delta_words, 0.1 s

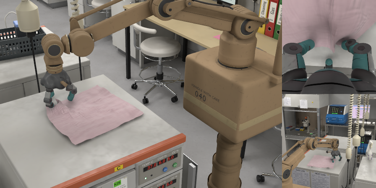R -323 774 1337, -4 100 5, -98 -3 -18, 69, tips 0 -49 119, 39 22 118, -36 21 118. Camera 1957, 0 49 87, 100 0 0

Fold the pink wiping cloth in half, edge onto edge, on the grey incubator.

R down 2 tipaway 0 close 43t500519495i479488492m519489492
